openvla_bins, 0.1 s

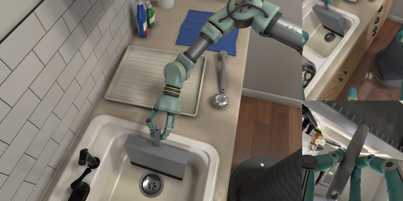R 30 128 730, -26 96 4, 94 26 -22, 13, tips 0 -22 146, 5 10 141, -6 10 141. L 312 335 334, -21 -26 94, 78 -63 0, 142, tips 0 82 147, 71 -41 147, -71 -41 147. Camera 801, -7 -53 -84

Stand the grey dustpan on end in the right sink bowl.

131 123 134 121 126 129 22 128 128 128 128 128 128 128 128 128 128 128 128 128 128 128 255 128 128 128 128 128 128 128 128 128
